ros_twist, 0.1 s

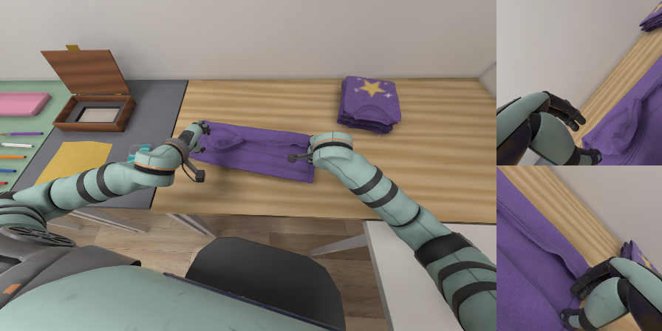R 489 -72 25, 0 0 -100, 100 1 0, 22, tips 13 22 105, 18 57 106, 3 57 105. L 425 245 97, 42 0 -91, -91 0 -42, 36, tips 13 -15 104, 17 -64 105, 3 -64 105. Base. Head 15 52. Camera 146 20 537, 45 16 -88, 25 -97 -4

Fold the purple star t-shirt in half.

right_twist: {linear: {x: -0.038, y: 0.002, z: 0.069}, angular: {x: 0.04, y: 0.02, z: 0.05}}
right_gripper: {position: 0.022}
right_thumb: {thumb_x: 0.000, thumb_y: 0.000, thumb_z: 0.000}
right_index: {index_x: 0.000, index_y: 0.000, index_z: 0.000}
right_middle: {middle_x: 0.000, middle_y: 0.000, middle_z: 0.000}
left_twist: {linear: {x: 0.000, y: 0.000, z: 0.000}, angular: {x: 0.00, y: 0.00, z: 0.00}}
left_gripper: {position: 0.036}
left_thumb: {thumb_x: 0.000, thumb_y: 0.000, thumb_z: 0.000}
left_index: {index_x: 0.000, index_y: 0.000, index_z: 0.000}
left_middle: {middle_x: 0.000, middle_y: 0.000, middle_z: 0.000}
cmd_vel: {linear: {x: 0.000, y: 0.000}, angular: {z: 0.00}}
head: {pan: 0.00, tilt: 0.00}
